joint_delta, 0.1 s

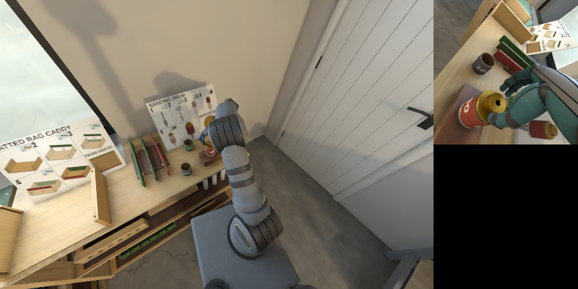R joints -14 39 -35 88 -121 -79 54, 502 13 149, 0 0 -100, 6 100 0, 40, tips 12 13 104, 20 66 106, 5 65 106. Torso joints 538. Base. Camera 13 134 726, 61 -20 -77, -32 -95 0

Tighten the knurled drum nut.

R541609545305388320325501t500500500i500500500m500500499
